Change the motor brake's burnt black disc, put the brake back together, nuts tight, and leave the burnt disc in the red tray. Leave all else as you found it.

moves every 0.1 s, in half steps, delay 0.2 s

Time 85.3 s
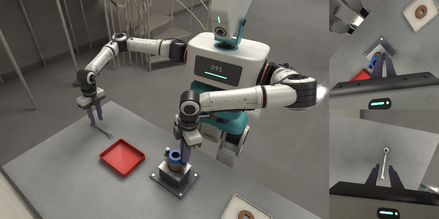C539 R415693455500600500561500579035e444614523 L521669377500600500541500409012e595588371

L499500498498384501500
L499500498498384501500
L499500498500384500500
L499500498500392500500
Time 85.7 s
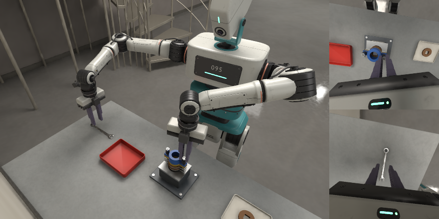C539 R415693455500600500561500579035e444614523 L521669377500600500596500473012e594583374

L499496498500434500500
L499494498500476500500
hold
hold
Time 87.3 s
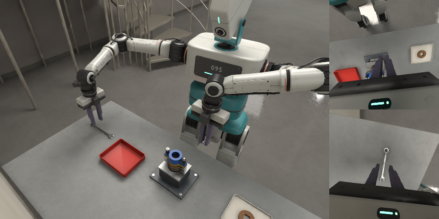C539 R415693455500600500561500579035e444614523 L544665394499600499570500429012e612576373

L513582508500606500500e491554478
L508588504500606500500e484550482
L507590502500602500500
L507590502500584500500
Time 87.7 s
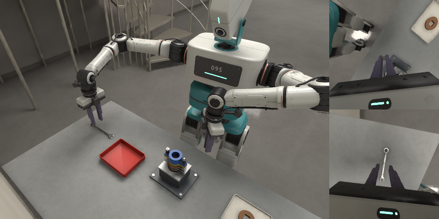C539 R415693455500600500561500579035e444614523 L548681397500600500498500400012e613587367

L505586503501560502500
L501570502501532502500
L500552500
L500536500
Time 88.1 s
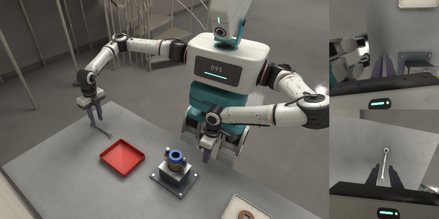C539 R415693455500600500561500579035e444614523 L549700397500600501446501416012e609599364

L500524500
L499512498
hold
hold
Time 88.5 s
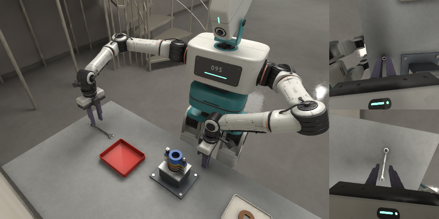C539 R415693455500600500561500579035e444614523 L549708397500600501444500417012e607605363

L500500500500500500510
L500500500500500500509
hold
hold
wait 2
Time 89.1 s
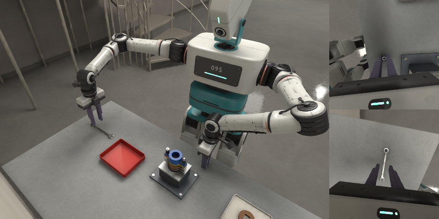C539 R415693455500600500561500579035e444614523 L549708397499600501445500417021e607605363

L500496500
L500472500
L500442500500502500500e512462504
L494414500498520501500e515448508
L487394498500542500500e516446511
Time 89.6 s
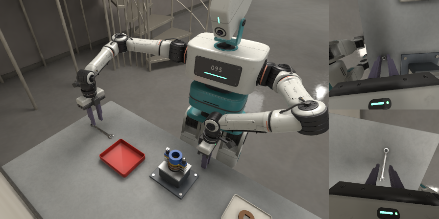C539 R415693455500600500561500579035e444614523 L549705397499600501445500417021e607604363

L477386495499572498500e511450513
L468386492499598498500e500460513
L455396492499612498500e483474512
L442412490501614497500e466486511
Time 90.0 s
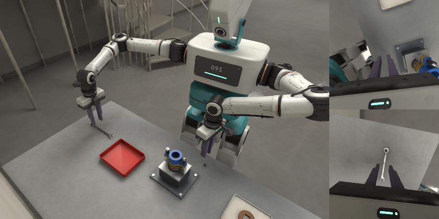C539 R415693455500600500561500579035e444614523 L547687397499600500428499431021e611592366

L420446487501614497500e437504513
L397476482500614500500e415520516
L383494478500612500500e402532522
L385500477500606500500e403534530
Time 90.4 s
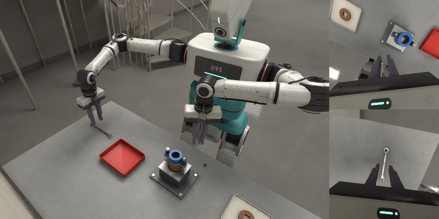C539 R415693455500600500561500579035e444614523 L534665394500600501401500517021e603589368

L406508483499588503500e420528531
L432516487499566503500
L461526492499536503500
L484536497499512503479
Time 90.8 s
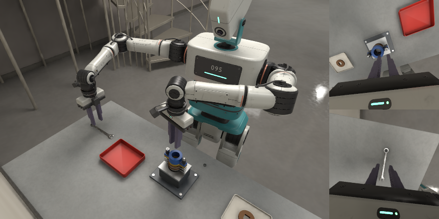C539 R415693455500600500561500579035e444614523 L511665390501600501441500581021e583596374

L497526497
hold
hold
L500500500
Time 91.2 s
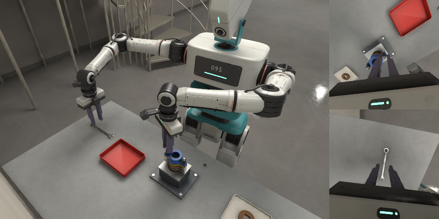C539 R415693455500600500561500580035e444614523 L506670389501600501455500589021e579600376

hold
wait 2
L500500500500452500500
L500500500500406500500
L500500500500388500500
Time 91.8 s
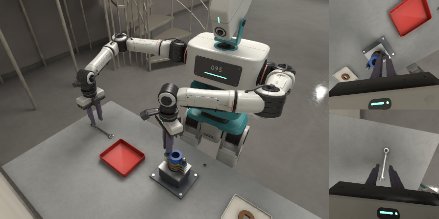C539 R415693455500600500561500579035e444614523 L506670389500600501455500589012e579600375

L500500500500388500500e499484504
L500500500500388500500
L500500500500388500500
L500500500500388500500
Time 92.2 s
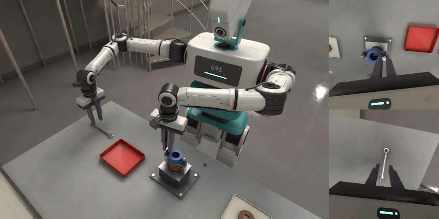C539 R415693455500600500561500579035e444614523 L505670389500600501406500533012e580597376

L500500500500386500500e498482507
L500500500500386500500
L500500500500388500500
L500500500500388500500e497476511
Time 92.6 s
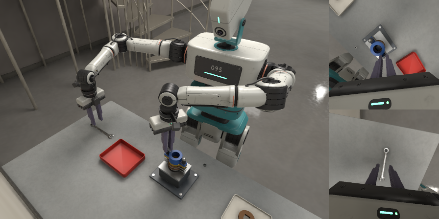C539 R415693455500600500561500579035e444614523 L505670389499600500413500451012e580594377

L500500500500388500500
L500500500500388500500
L500500500500388500500
L500500500500388500500
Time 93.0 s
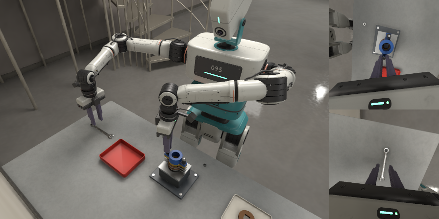C539 R415693455500600500561500579035e444614523 L505670389499600500479500402012e579589379

L500500500500388500500
L500500500500388500500e495476516
L500500500500388500500
L500500500500388500500
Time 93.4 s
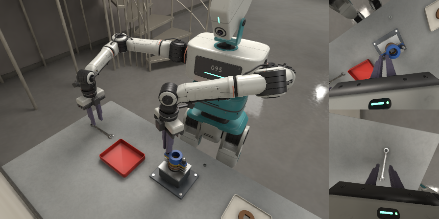C539 R415693455500600500561500579035e444614523 L505670389500600499559500419012e578585382

L500500500500386500500
L500500500500386500500e493476523
L500500500500388500500
L500500500500388500500
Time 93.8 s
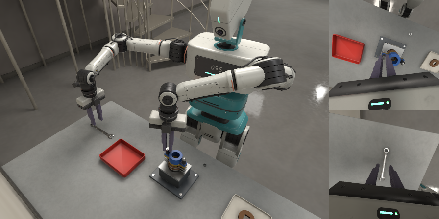C539 R415693455500600500561500579035e444614523 L505670389500600499600500492012e577581385

L500500500500396500510
L500500500500436500509
L500500500500478500500
hold
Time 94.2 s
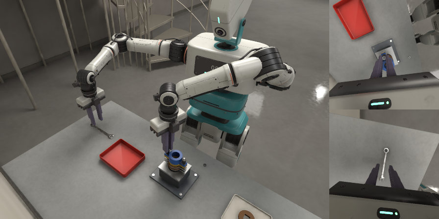C539 R415693455500600500561500579035e444614523 L506670389500600500579500561012e576576390

L500500500500500500500
hold
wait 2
L500500500500548500500
L500500500500598500500
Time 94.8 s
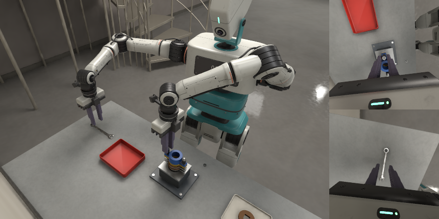C539 R415693455500600500561500579035e444614523 L506670389500600500566500575021e575575391

L499500498500614500500
L499500498500616500500e506518481
L500500500500616500500
L500500500498616501500
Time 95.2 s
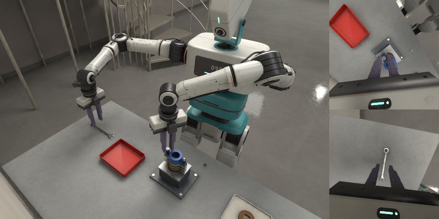C539 R415693455500600500561500579035e444614523 L505670389500600500596500527021e577579387

L500502500500616500500
L500500500500614500500
L500500500500614500500
L500500500500616500500
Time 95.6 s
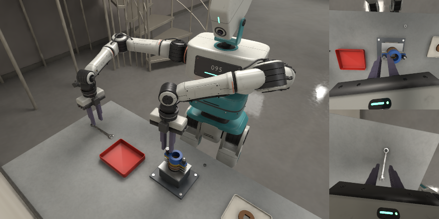C539 R415693455500600500561500579035e444614523 L505670389500600500582500443021e578583383

L500500500500616500500
L500500500500616500500e503516491
L500502500500616500500
L500500500500616500500
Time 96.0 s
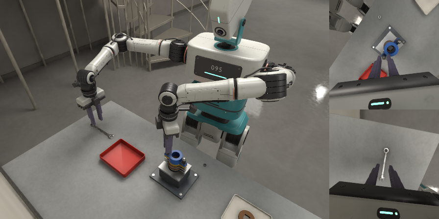C539 R415693455500600500561500579035e444614523 L505670389500600500510500400021e579589380

L500500500500616500500
L500500500500616500500
L500502500500614500500
L500500500500614500500e499512496
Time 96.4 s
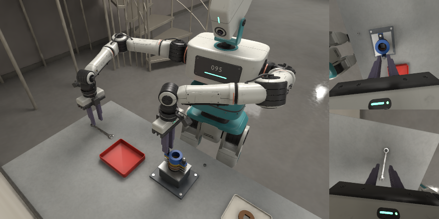C539 R415693455500600500561500579035e444614523 L505670389499600500430500429021e579593377

L500500500499616498500
L501500502500616500500
L501502502500616500500
L500500500500616500500
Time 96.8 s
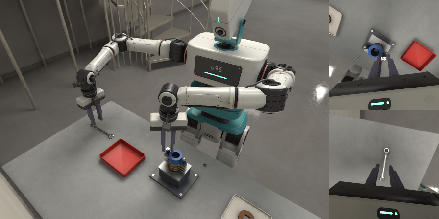C539 R415693455500600500561500579035e444614523 L505670389500600500400500508021e579596376

L499500498500616500500
L500500500499608498479
L500500500500566500500e498502501
L500500500500524500500
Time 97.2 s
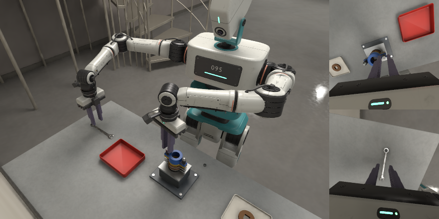C539 R415693455500600500561500579035e444614523 L505670389500600501442499582021e579600375

hold
hold
hold
hold
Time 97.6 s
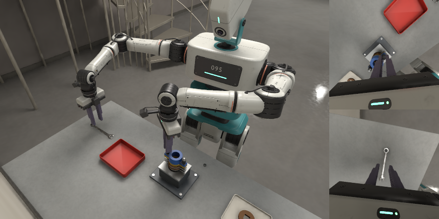C539 R415693455500600500561500579035e444614523 L505670389500600501469499595012e579600375

hold
L500500500500452500500
L500500500500402500500
L500500500500386500500
L500500500500384500500e499482504
L500500500500384500500
